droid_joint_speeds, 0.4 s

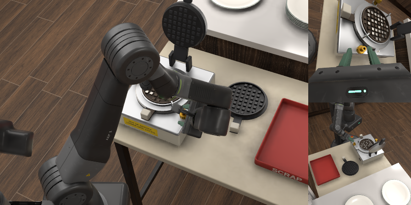R joints 61 40 94 54 64 5, 367 -301 886, 61 40 -68, 79 -29 53, 42. Torso joints 423. Base. Camera -493 -367 2047, 61 11 -78, 6 -99 -9

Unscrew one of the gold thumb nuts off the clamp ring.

[0.30, 0.38, -0.14, 0.44, 0.55, 0.51, 0.62, 0.000, 0.000, 0.000, 0.000]
